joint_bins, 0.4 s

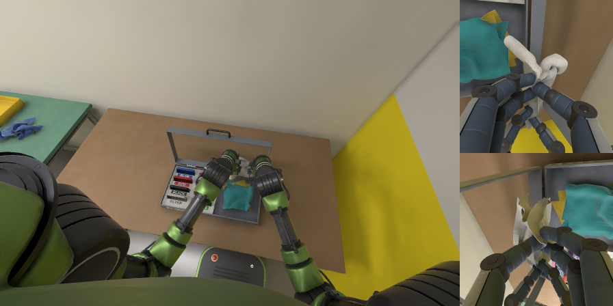R joints -29 -10 115 -21 -46 -143, 499 -13 1037, 34 23 -91, -93 -2 -36, 0, tips 0 0 144, 12 13 143, -12 9 150. L joints -23 -12 118 -14 -45 -151, 499 57 1037, 34 -22 -91, 93 -1 36, 0, tips 0 4 144, 12 -9 145, -12 -6 148. Torso joints 793. Base. Camera 101 13 1784, 52 10 -85, 19 -98 0

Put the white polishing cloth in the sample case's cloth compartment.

122 119 125 117 137 142 0 128 128 128 128 128 128 128 128 128 123 119 125 118 138 140 0 128 128 128 128 128 128 128 127 128 128 128 128 128
